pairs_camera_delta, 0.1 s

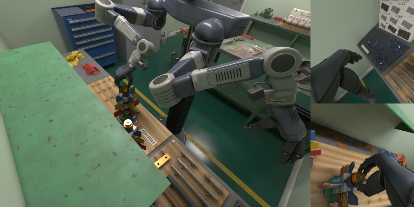R -167 -91 782, -9 70 71, -96 14 -26, 22, tips 13 26 124, 24 64 125, 6 63 125, -10 43 56, -22 42 51. L 325 119 424, -7 67 74, -51 -66 55, 96, tips 15 12 123, 21 -106 124, 4 -106 125, -13 -107 122, -28 -104 102. Base. Camera 791, 7 -67 -74

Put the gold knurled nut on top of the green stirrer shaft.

R: position x=+1 y=+1 z=+0 rotation rx=+1.1 ry=-4.8 rz=-5.9 grip=+1 thumb thumb_x=+0 thumb_y=-2 thumb_z=+0 index index_x=+0 index_y=+2 index_z=+0 middle middle_x=+0 middle_y=+2 middle_z=+0 ring ring_x=+0 ring_y=+0 ring_z=+0 little little_x=+1 little_y=-1 little_z=+0 | L: position x=+0 y=+0 z=+0 | base forward=+0 left=+0 turn_left=+0.0
